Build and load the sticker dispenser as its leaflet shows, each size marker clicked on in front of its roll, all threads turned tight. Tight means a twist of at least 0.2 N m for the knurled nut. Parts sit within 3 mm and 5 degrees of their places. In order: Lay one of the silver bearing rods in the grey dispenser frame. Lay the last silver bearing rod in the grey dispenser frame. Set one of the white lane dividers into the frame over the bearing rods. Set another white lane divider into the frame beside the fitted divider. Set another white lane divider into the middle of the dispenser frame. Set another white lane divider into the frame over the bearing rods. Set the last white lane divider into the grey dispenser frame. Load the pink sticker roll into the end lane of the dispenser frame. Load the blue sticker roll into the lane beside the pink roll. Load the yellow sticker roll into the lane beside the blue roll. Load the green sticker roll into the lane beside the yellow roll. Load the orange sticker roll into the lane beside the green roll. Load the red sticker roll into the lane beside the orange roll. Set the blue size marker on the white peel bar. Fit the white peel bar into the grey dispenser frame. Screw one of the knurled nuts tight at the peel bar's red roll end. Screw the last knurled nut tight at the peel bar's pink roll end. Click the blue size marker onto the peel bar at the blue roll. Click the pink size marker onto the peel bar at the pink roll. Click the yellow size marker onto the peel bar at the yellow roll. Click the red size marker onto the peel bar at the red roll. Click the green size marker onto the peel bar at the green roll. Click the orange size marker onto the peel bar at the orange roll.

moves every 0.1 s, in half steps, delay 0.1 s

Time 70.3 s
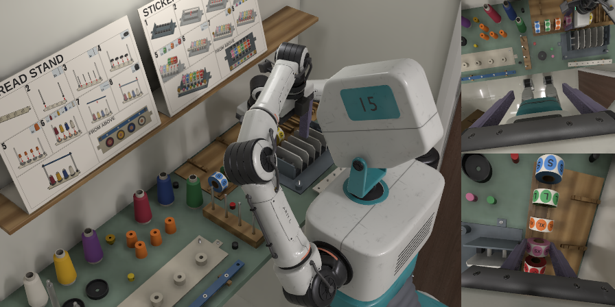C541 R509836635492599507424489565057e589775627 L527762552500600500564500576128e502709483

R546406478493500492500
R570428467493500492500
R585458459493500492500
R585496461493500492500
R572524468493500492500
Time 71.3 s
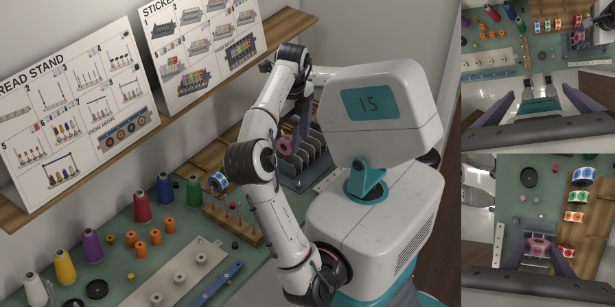C541 R533822624500600500424500565057e606770630 L527762552500600500564500576128e502709483

hold
hold
R500518498
R498536498502500498500
R498542500
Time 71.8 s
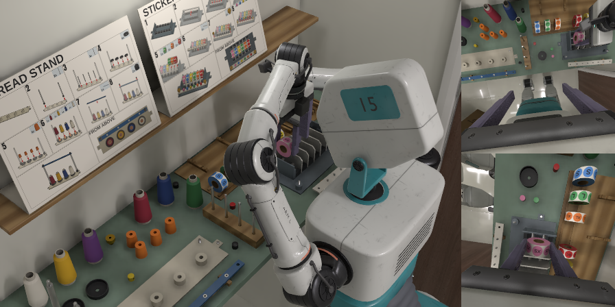C541 R533825624500600500424500565057e607771630 L527762552500600500565500576128e502709483

R498538500
R500528500
R502522500
R500518500
R500516500
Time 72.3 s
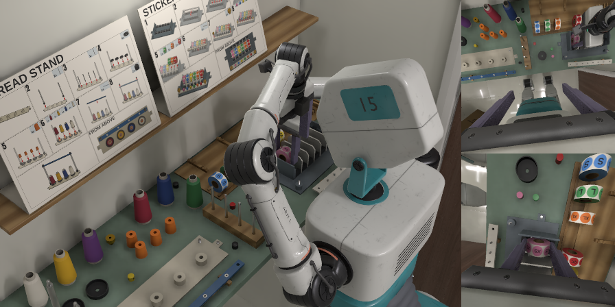C541 R533834624501600501424500565057e607775630 L527762552500600500565500576128e502709483

R500510500
hold
hold
R500504500500500500511
hold
hold
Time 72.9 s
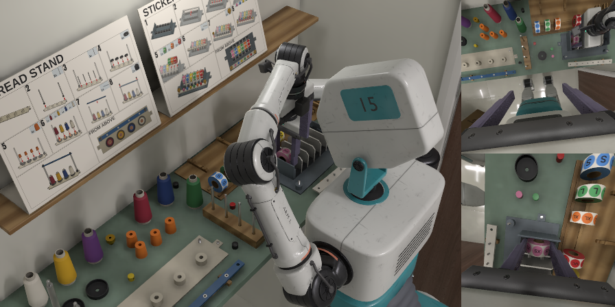C541 R533834624500600501424500565057e607775630 L527762552500600500565500576128e502709483

hold
hold
hold
R500496500
R500466500
R498436498
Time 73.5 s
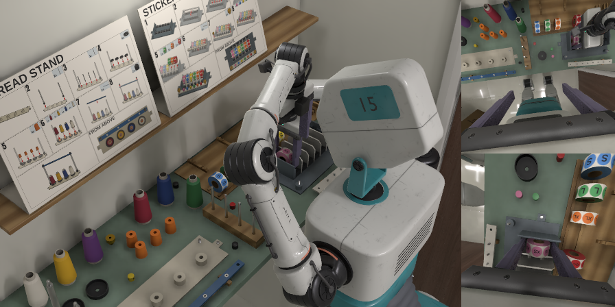C541 R533835624501600501424500565068e607775630 L527762552500600500564500576128e502709483

R492420495
R477422488502500502500
R448452476504500506500
R421484460507500510500
R406504455509500511500
